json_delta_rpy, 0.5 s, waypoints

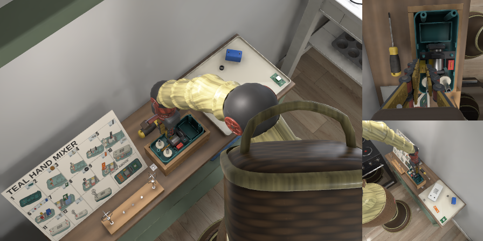R 499 210 137, 1 0 -100, -93 -37 -1, 12. Base. Camera -38 339 1439, 39 -13 -91, -33 -94 -1

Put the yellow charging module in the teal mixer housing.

{"arm": {"position": {"x": 0.0, "y": 0.4, "z": -5.9}, "grip": 0.07}, "base": {"forward": -0.1, "left": -0.1, "turn_left": 0.0}}
